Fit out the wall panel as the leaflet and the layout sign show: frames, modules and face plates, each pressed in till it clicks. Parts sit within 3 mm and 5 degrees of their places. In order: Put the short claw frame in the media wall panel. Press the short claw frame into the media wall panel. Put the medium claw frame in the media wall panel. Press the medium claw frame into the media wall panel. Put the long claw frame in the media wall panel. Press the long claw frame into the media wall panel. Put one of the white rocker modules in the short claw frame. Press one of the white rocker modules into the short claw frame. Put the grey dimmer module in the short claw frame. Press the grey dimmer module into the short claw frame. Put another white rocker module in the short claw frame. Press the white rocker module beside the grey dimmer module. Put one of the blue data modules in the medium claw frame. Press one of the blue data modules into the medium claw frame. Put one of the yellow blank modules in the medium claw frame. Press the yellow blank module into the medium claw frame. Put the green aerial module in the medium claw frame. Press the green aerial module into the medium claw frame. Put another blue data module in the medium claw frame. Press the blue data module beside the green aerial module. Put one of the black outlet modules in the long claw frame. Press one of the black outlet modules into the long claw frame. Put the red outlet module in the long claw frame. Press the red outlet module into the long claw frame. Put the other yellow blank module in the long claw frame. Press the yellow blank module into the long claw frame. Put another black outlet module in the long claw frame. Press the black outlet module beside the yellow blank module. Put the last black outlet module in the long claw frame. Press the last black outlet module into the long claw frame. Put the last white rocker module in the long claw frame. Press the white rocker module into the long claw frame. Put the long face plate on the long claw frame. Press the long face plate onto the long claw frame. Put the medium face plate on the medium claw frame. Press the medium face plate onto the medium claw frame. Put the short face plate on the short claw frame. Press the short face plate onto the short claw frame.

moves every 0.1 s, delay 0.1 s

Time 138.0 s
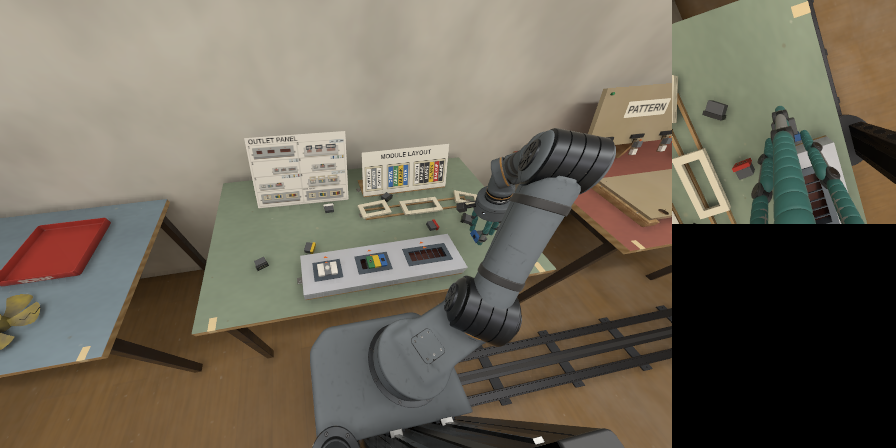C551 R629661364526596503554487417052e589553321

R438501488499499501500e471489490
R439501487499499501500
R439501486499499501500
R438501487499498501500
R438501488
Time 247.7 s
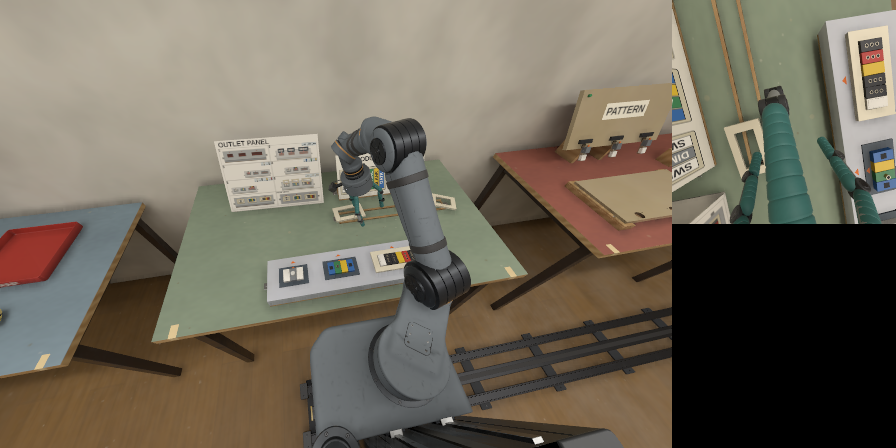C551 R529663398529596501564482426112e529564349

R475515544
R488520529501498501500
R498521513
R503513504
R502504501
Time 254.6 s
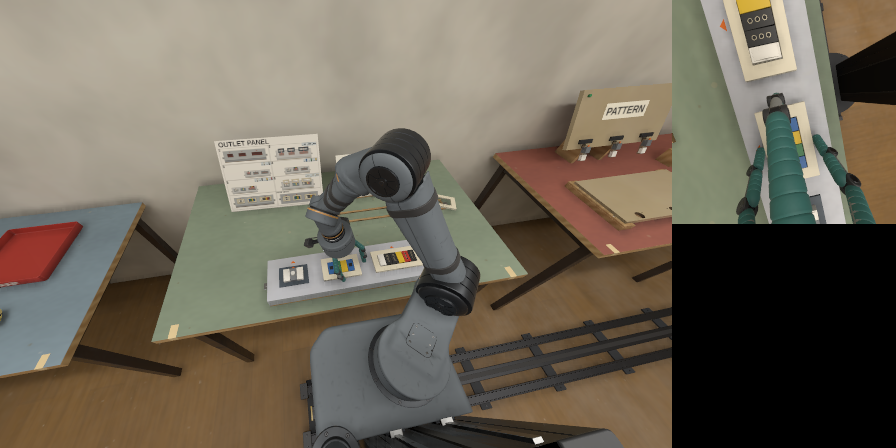C551 R511672342524597503561488422095e523554320

R500500500500500500510
R500500500500500500507
hold
hold
R499499500500500499500
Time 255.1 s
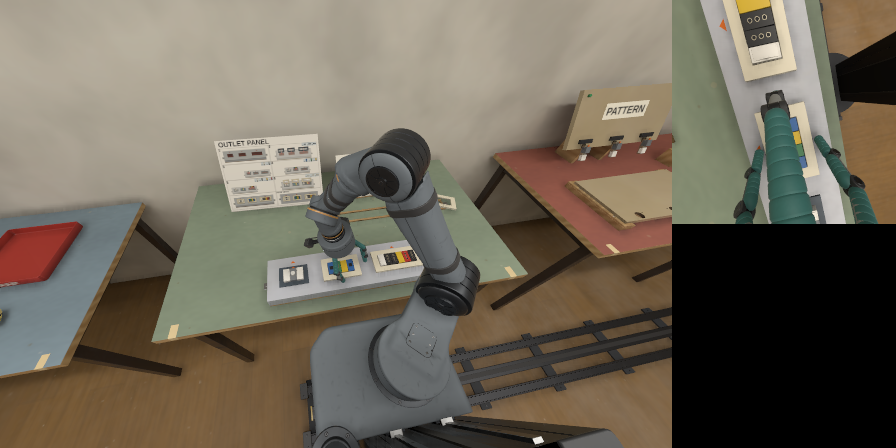C551 R511672342524597503561487422102e523554320

R497493500501500494500
R496487500502500490500
R496490500502500492500
hold
hold
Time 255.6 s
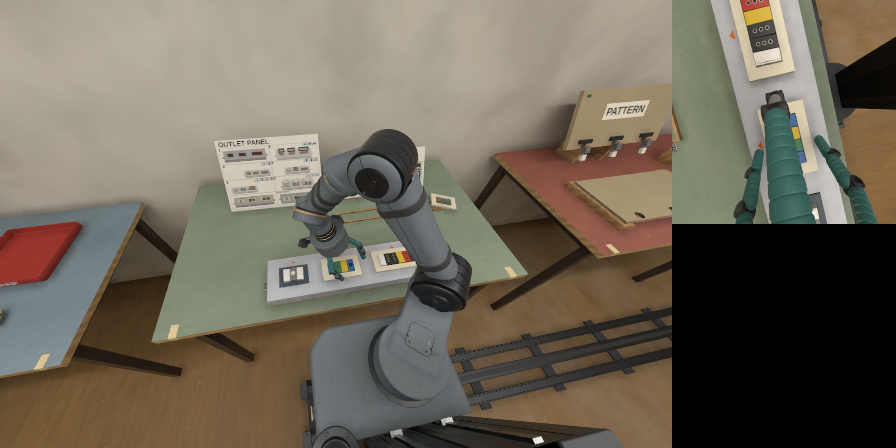C551 R510669342534594505560483422102e519554319

R501500500500500500460
hold
hold
hold
hold
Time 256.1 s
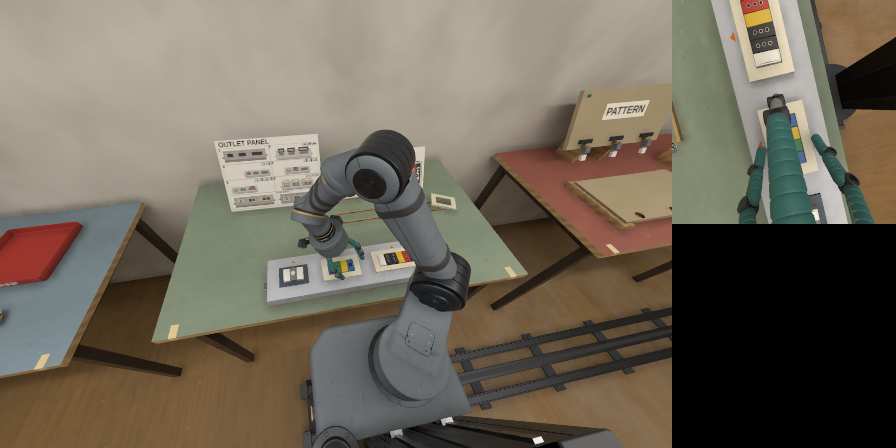C551 R510669342534594505559483421089e518554319

hold
hold
hold
hold
R501505500
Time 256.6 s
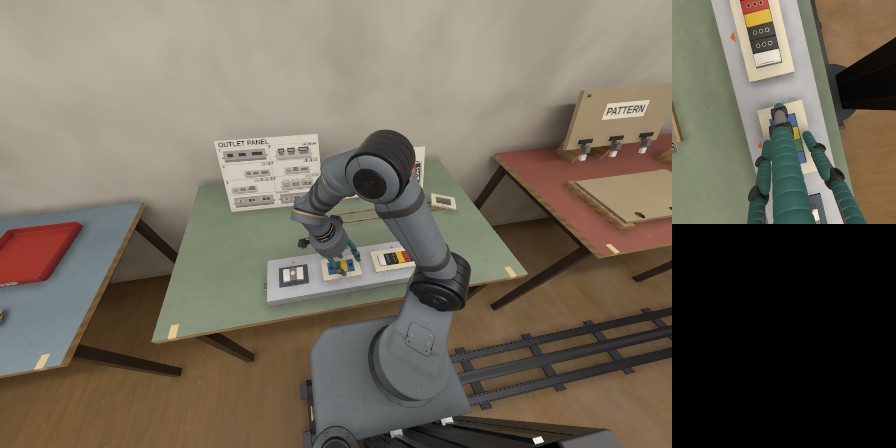C551 R510669342534594505559483422062e518554319

R501509500
R501511500
R501513500
R501513500
hold
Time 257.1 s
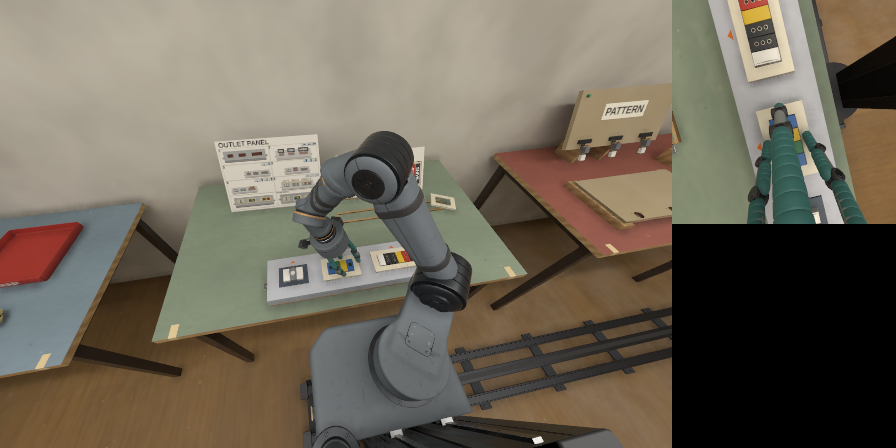C550 R510670342533594505559484421063e517555321

hold
R501500500
R501488500
R501478500
R500476500
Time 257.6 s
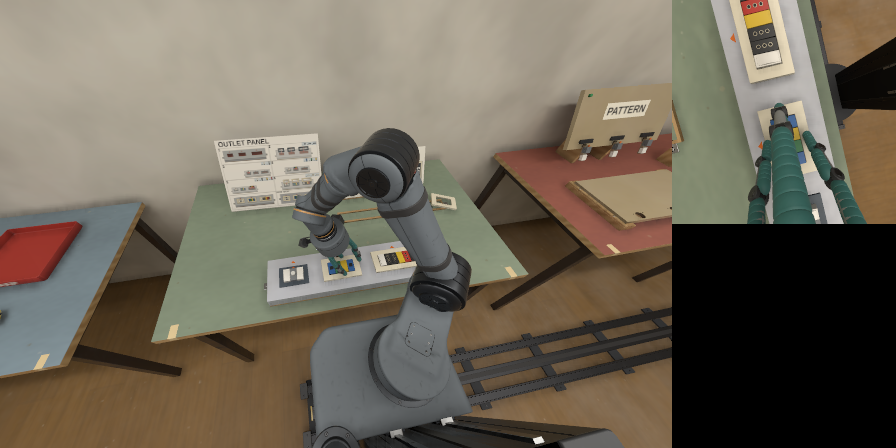C551 R511667341534594505560483422063e519553319

R501485500
hold
hold
R500500500500500500500
hold
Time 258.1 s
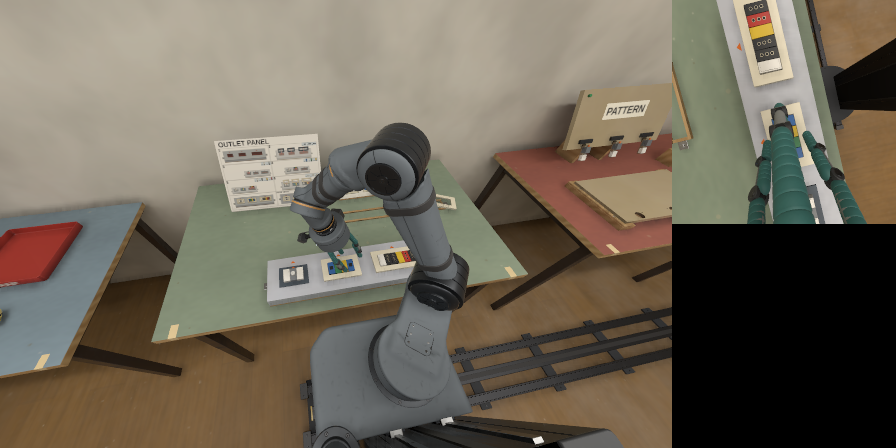C551 R511661342534594505560483422062e522550317

hold
hold
B500499500
B500493500
B500482500
B500468500
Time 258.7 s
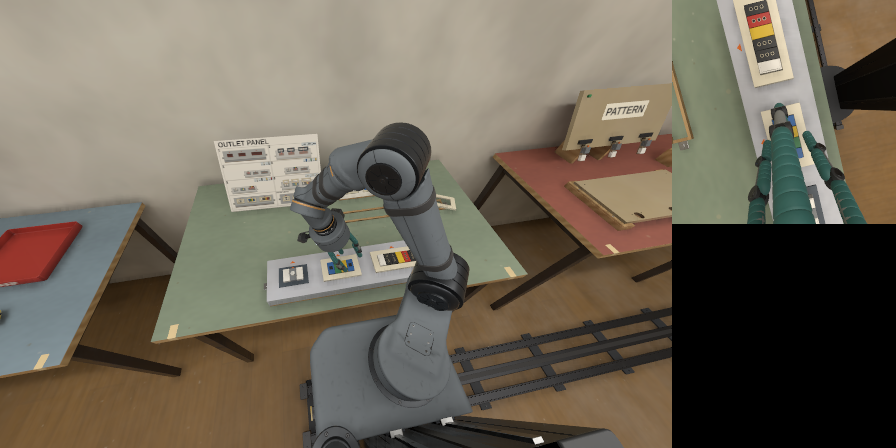C551 R511661342534594505560483422062e523550318

B500456500
B501447500
B501442501
B500439501
R500500499 B500439500
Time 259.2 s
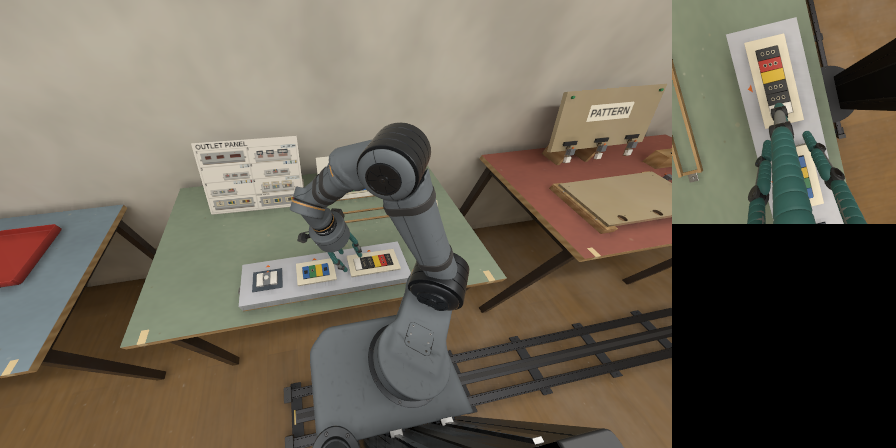C551 R511662342534594505560483422062e522550317

B500442500
B500449500
B500458500
B500469500
B500481500
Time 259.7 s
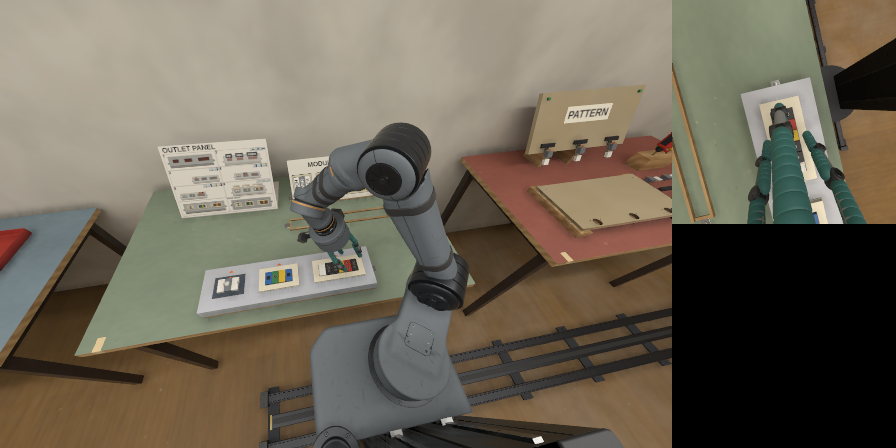C551 R510662342533594505560483422062e521550317

hold
hold
R506500510500501500500 B500500500
R517500523499502501500
R529501536499504502500
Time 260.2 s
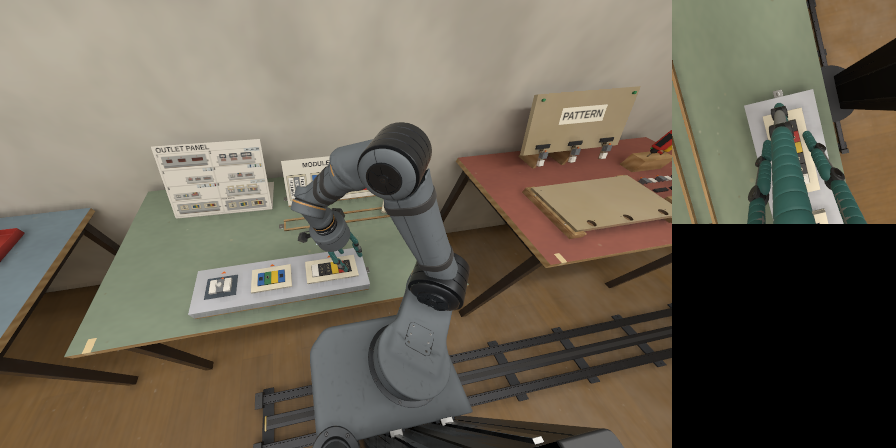C551 R512661343534594505559483421062e524550319

R533501544499505503540
R534500548499506503540
R536500549499507503540
R538501551499508503540
R538501551499508503537
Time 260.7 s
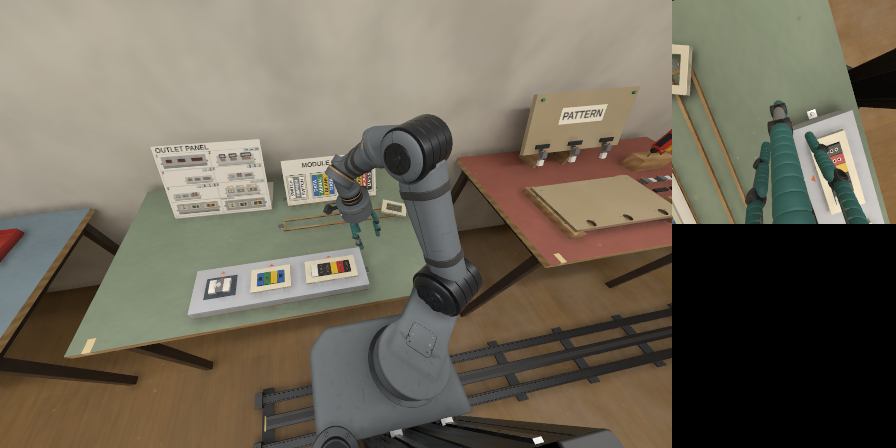C551 R530662366529596498552483416075e534553331

R538501551500509503500
R537501550500509503500
R537501550500508503500
R536501551500508503500
R536501551500508503500
